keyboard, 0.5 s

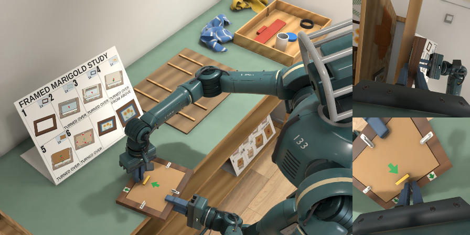R -73 1243 1071, 0 100 0, -77 0 -64, 8. L 29 1263 992, -90 1 43, -1 -100 0, 16. Base. Camera 2073, 3 67 74, 100 -4 0

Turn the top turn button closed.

R> d4 w4 q24 z14 L> x16
